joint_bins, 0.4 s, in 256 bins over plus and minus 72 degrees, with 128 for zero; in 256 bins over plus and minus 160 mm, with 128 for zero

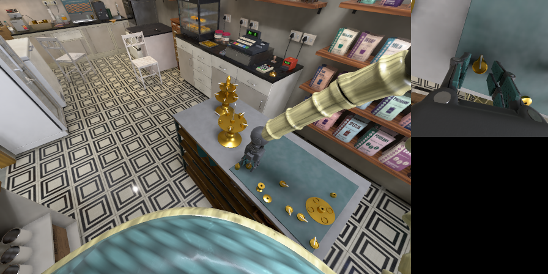R joints 117 6 30 109 110 31 100, 642 -15 910, 0 0 -100, -40 -92 0, 47. Torso joints 795. Base. Camera 123 30 1642, 62 26 -74, 39 -92 0

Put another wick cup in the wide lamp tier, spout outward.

126 127 127 127 127 127 127 56 128 128 128 128
